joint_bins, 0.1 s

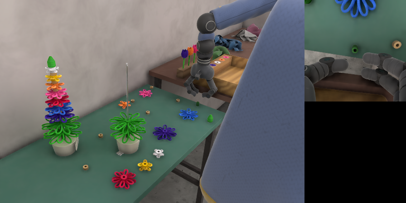R joints 108 56 -125 120 -70 -7 130, 640 -389 56, 6 -8 -99, 94 34 3, 23, tips 0 -24 159, 15 22 160, -15 22 160. Torso joints 590. Camera -119 553 674, 67 -56 -49, -63 -78 3

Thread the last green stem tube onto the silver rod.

125 127 128 127 129 126 128 39 128 128 128 128 128 128 128 128 128 128
